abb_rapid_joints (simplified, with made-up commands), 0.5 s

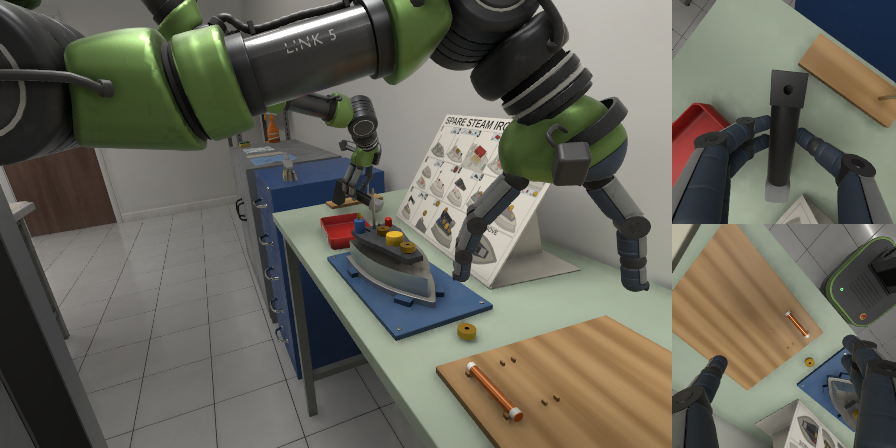R joints 11 0 101 -20 -66 -149, 511 -341 174, 0 0 -100, -77 64 0, 126, tips 0 -72 145, 12 71 147, -12 71 146. L joints 4 27 45 -43 -50 -139, 619 352 73, -19 28 -94, 86 51 -2, 23, tips 0 19 144, 12 -20 146, -12 -21 146. Torso joints 820. Base. Camera 235 -558 344, 31 89 -35, 93 -35 -8
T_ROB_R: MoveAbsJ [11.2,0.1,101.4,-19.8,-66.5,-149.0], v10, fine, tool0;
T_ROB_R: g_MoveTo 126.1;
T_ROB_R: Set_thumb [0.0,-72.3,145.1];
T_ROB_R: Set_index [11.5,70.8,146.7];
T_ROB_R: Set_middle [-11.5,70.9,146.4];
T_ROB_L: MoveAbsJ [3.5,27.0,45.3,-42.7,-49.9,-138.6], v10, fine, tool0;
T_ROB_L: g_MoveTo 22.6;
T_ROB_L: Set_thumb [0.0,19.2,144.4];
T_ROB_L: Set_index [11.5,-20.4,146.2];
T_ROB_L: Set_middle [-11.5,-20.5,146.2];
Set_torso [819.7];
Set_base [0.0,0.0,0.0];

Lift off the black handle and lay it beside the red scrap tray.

T_ROB_R: g_MoveTo 126.0;
T_ROB_R: Set_thumb [0.0,-71.8,145.0];
T_ROB_R: Set_index [11.5,71.4,146.4];
T_ROB_R: Set_middle [-11.5,71.3,146.3];
T_ROB_L: MoveAbsJ [3.4,30.1,35.5,-47.1,-44.7,-131.8], v80, fine, tool0;
T_ROB_L: g_MoveTo 7.9;
T_ROB_L: Set_thumb [0.0,-0.8,136.3];
T_ROB_L: Set_index [11.5,-1.4,139.2];
T_ROB_L: Set_middle [-11.5,-1.7,139.3];
Set_base [-0.1,0.0,0.0];
